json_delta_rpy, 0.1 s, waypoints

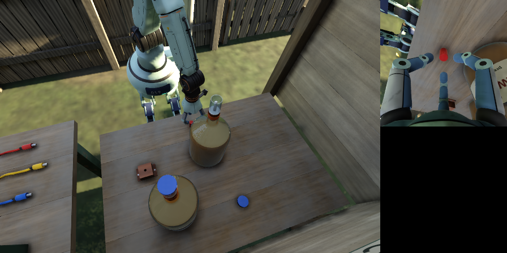R 314 135 757, 1 1 -100, 100 5 1, 46, tips 0 -31 147, 26 15 146, -27 16 146. Base. Camera 803 4 1497, -51 13 -85, 24 97 0

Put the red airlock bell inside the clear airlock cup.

{"arm": {"position": {"x": 0.7, "y": -1.3, "z": -7.0}, "rotation": {"roll": 0.1, "pitch": -0.5, "yaw": 0.0}, "grip": 0.31, "thumb": {"thumb_x": 0.0, "thumb_y": 2.0, "thumb_z": 0.0}, "index": {"index_x": -0.3, "index_y": -0.2, "index_z": -0.2}, "middle": {"middle_x": 2.0, "middle_y": -2.0, "middle_z": 0.0}}}
